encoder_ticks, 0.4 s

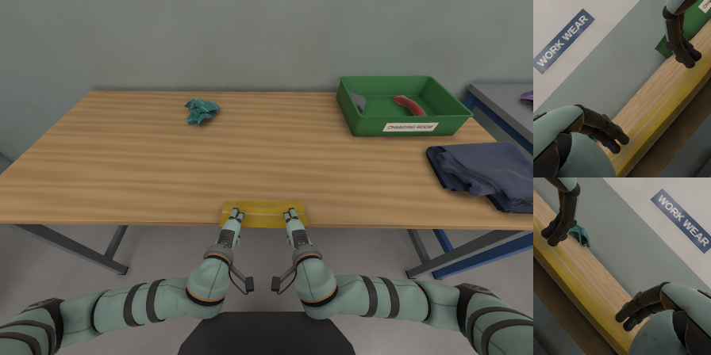R joints 30 36 -72 128 -9 -98 110, 393 -62 13, 54 8 -84, 83 11 55, 48, tips 13 9 105, 18 69 105, 4 69 106. L joints 25 38 -67 129 -12 -92 104, 393 77 13, 54 -7 -84, -83 12 -54, 48, tips 12 -9 105, 18 -69 105, 3 -70 105. Torso joints 224. Base. Head 0 43. Camera 150 0 542, 62 0 -78, 0 -100 0
2385,2462,1232,3501,1948,938,3296,48,13,9,105,18,69,105,4,69,106,2328,2482,1285,3519,1916,1006,3229,48,12,-9,105,18,-69,105,3,-70,105,224,0,0,2048,2048,2538

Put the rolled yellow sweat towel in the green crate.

2389,2462,1236,3496,1953,944,3294,48,13,9,105,18,70,106,4,70,106,2332,2482,1289,3512,1917,1015,3231,48,13,-9,105,18,-69,105,3,-70,105,224,0,0,2048,2047,2538
